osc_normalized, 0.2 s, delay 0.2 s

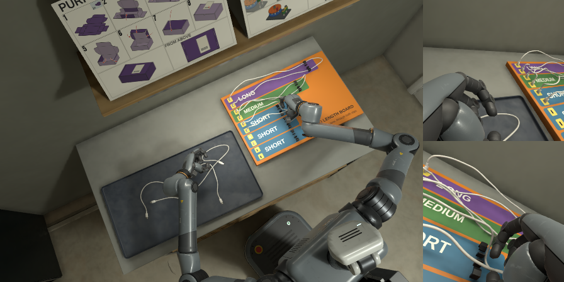R 567 -351 58, 4 12 -99, 92 -39 -1, 7, tips 17 29 107, 25 63 109, 6 43 75, -13 40 67. L 599 78 114, -35 -68 -64, -93 32 18, 9, tips 17 -28 107, 26 -65 109, 6 -44 75, -13 -40 67. Base. Camera 286 218 1508, 25 -14 -96, -63 -77 -5

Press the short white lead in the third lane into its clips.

[-0.038, -0.009, 0.105, 0.000, 0.000, 0.000, 0.93, 0.007, 0.017, -0.006, 0.003, -0.019, -0.006, 0.000, 0.000, -0.013, 0.001, 0.001, -0.012, 0.000, 0.000, 0.000, 0.000, 0.000, 0.000, 0.80, 0.000, 0.000, 0.000, 0.000, 0.000, 0.000, 0.000, 0.000, 0.000, 0.000, 0.000, 0.000, 0.000, 0.000, 0.000]
